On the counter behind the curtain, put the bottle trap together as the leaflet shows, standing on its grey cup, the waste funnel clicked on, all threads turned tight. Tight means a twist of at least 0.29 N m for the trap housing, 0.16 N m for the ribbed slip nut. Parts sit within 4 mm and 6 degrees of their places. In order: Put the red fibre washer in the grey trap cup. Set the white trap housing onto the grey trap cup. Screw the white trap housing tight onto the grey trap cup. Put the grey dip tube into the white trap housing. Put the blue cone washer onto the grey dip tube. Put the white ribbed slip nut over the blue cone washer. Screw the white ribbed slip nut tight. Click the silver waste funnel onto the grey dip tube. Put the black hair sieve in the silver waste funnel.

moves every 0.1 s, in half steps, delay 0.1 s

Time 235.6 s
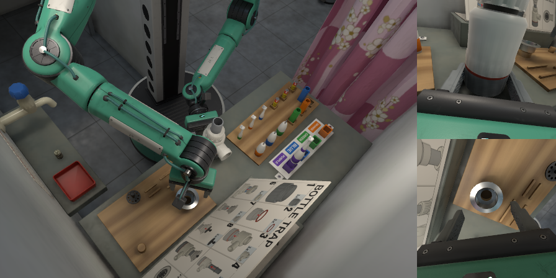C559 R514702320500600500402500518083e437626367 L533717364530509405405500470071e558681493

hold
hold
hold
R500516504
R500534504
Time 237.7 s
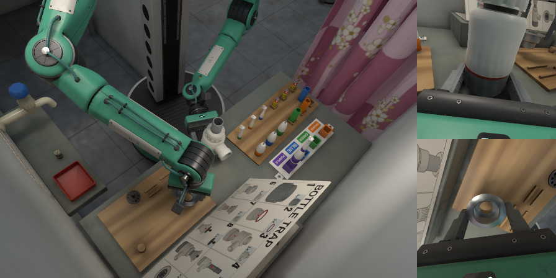C559 R514699320500600499401500517065e435623367 L533717364530509405405500470071e558681493

R512404532500506500500e487464489
R516416544499516502500
R519426554499528502500
R524438568502536501500
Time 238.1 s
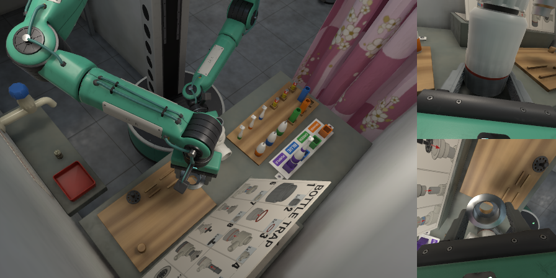C559 R516681326500600499403500523065e432618365 L533717364530509405405500470071e558681493

R528444579501536498500
R527454578500536500500
R526462574500534500500
R528470579500522500500e518502496
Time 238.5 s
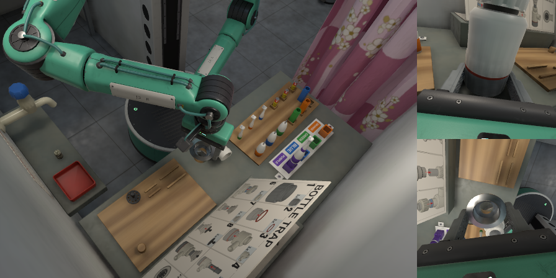C559 R522669343500600499414500550065e433618365 L533717364530509405405500470071e558681493

R530476586e521500495
R526484574500502500500
R520492556
R510498531
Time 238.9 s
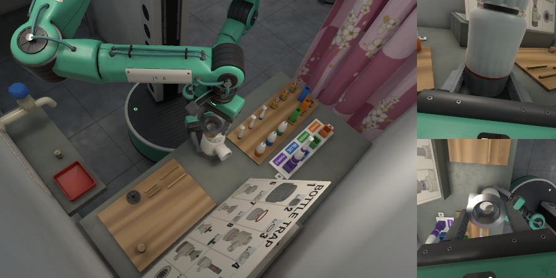C559 R528665358500600499417500556065e436618364 L533717364530509405405500470071e558681493

hold
hold
hold
R514500520
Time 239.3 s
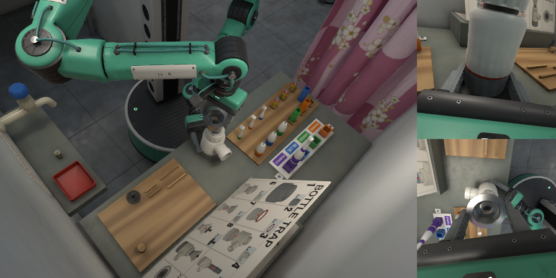C559 R528665361500600500417500556065e437619364 L533717364530509405405500470071e558681493

R525504535
R522512532
R511518517
R504520508
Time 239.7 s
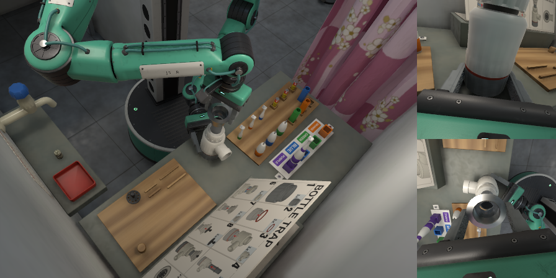C559 R532667366499600500417500556065e441621365 L533717364530509405405500470071e558681493

R501518503
R501516503
R501512503
R501510503
